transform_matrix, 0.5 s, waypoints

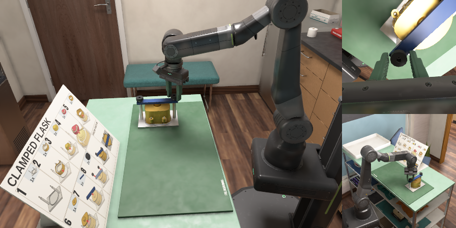R 523 -22 125, 0 0 -100, 88 -47 0, 38. Base. Camera 353 864 652, 17 -81 -56, -98 -19 -2
matrix: 0.466 0.885 0.003 0.523 0.885 -0.466 -0.002 -0.022 0.000 0.003 -1.000 0.125; gripper: 0.038
base: 0.000 0.000 0.000

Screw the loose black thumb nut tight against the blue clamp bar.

matrix: -0.645 0.764 0.003 0.523 0.764 0.645 0.001 -0.023 -0.001 0.003 -1.000 0.126
